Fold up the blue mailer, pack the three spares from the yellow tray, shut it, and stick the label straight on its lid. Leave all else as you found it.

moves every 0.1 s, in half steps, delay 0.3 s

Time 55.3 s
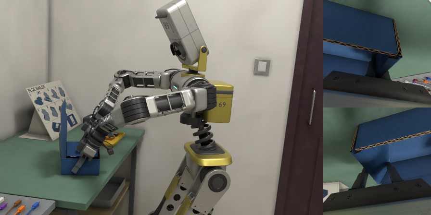C511 R413637659447584491516500401052e455561728 L421641604449586491516499401009e481564552

hold
hold
R499500504500500500460
R498500506500500500460
R498500506502502501462
hold
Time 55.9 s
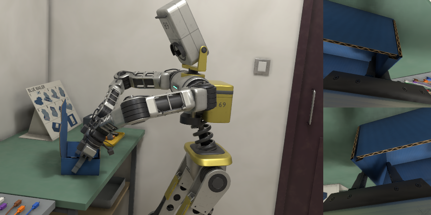C511 R412639659447584491516499401052e455561728 L421641605449585491516500401009e481564552

R499504502
L497506500498500506500
hold
hold
R500514497
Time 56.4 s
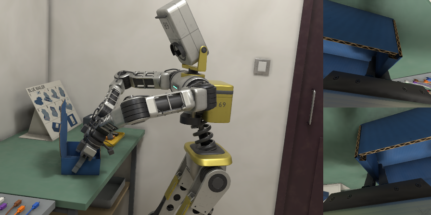C511 R412638661446584492515500401009e455561729 L421641605449585491516500401009e481564552

R500524497
R500534497
R501542498
R501544498498500499500
hold
